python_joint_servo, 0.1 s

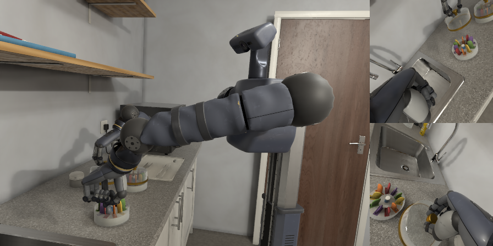R joints 47 13 -35 88 34 -82 7, 625 -52 161, 0 0 -100, 85 52 0, 13, tips 15 33 124, 21 60 125, 4 62 125, -13 56 121, -28 58 109. L joints 104 66 -120 92 111 -39 -26, 565 338 173, -1 0 -100, -76 65 1, 0, tips 21 -44 80, 17 -48 124, 6 -44 74, -10 -40 66, -23 -38 60. Torso joints 840. Base. Camera 491 898 463, -17 -98 -13, -98 17 5
right.servo_j([0.817, 0.220, -0.613, 1.530, 0.585, -1.429, 0.118])
right.gripper.move(0.013)
right.move_thumb(0.015, 0.033, 0.124)
right.move_index(0.021, 0.060, 0.125)
right.move_middle(0.004, 0.062, 0.125)
right.move_ring(-0.013, 0.056, 0.121)
right.move_little(-0.028, 0.058, 0.109)
left.servo_j([1.819, 1.153, -2.091, 1.612, 1.944, -0.677, -0.450])
left.gripper.move(0.000)
left.move_thumb(0.021, -0.044, 0.080)
left.move_index(0.017, -0.048, 0.124)
left.move_middle(0.006, -0.044, 0.074)
left.move_ring(-0.010, -0.040, 0.066)
left.move_little(-0.023, -0.038, 0.060)
torso.move(0.840)
base.move(0.000, 0.000, 0.000)

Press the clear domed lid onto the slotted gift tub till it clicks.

right.servo_j([0.916, 0.201, -0.757, 1.552, 0.626, -1.449, 0.264])
right.gripper.move(0.000)
right.move_thumb(0.016, 0.052, 0.118)
right.move_index(0.020, 0.049, 0.121)
right.move_middle(0.004, 0.055, 0.122)
left.servo_j([1.818, 1.153, -2.092, 1.611, 1.944, -0.676, -0.451])
left.move_thumb(0.022, -0.044, 0.080)
left.move_middle(0.006, -0.043, 0.074)
left.move_little(-0.023, -0.039, 0.060)
